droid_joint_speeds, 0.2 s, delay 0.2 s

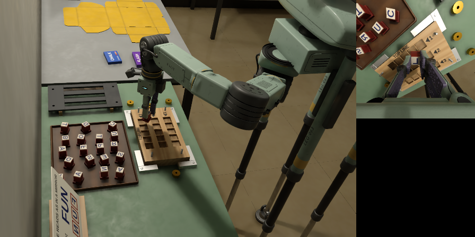R joints -50 108 86 124 73 84 -35, 608 -92 97, 0 0 -100, -62 -78 0, 20. Torso joints 619. Base. Camera 881 838 879, -30 -71 -63, -95 28 14

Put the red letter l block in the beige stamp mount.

[-0.08, -0.09, 0.03, 0.23, 0.12, -0.04, -1.19, 0.90, 0.003, 0.000, 0.000, 0.00]
